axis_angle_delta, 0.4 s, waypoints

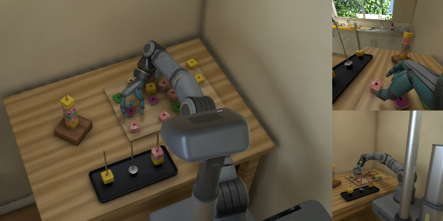R 510 96 71, -63 11 -77, 16 99 0, 26, tips 12 13 105, 12 66 105, 5 37 62. Base. Camera -440 434 1368, 56 -27 -79, -41 -91 2

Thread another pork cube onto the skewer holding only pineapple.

position: -2.3 0.9 -2.9; rotation: 0.01 0.05 -1.00 0.5; gripper: 2.6; thumb: 0.0 0.0 0.0; index: 0.0 0.0 0.0; middle: 0.0 0.0 0.0
